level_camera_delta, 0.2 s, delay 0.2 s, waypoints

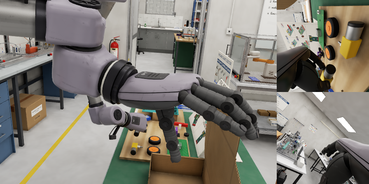R 109 166 303, 59 77 -24, 71 -64 -29, 96, tips 15 -12 123, 26 105 124, 5 106 125, -16 106 122, -40 102 103. L 29 518 1024, 5 55 84, -100 -4 8, 9, tips 15 -30 124, 22 -63 126, 5 -45 63, -12 -42 56, -28 -39 51. Base. Camera 597, 2 31 95, 100 -6 0

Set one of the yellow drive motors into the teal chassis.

R500500500t500500500i500500500 L506492510526507525491t502485496i499514495m500500500r500500500l500501501 B500500500
